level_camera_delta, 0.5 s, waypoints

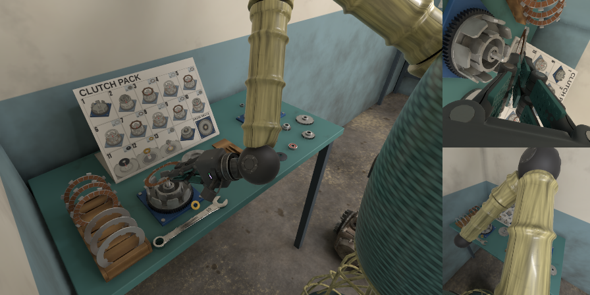R -111 471 515, -81 44 38, -40 -90 19, 3. Base. Camera 597, 0 60 80, 100 1 0

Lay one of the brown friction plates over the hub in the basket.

R505514505501501500498 B500500500
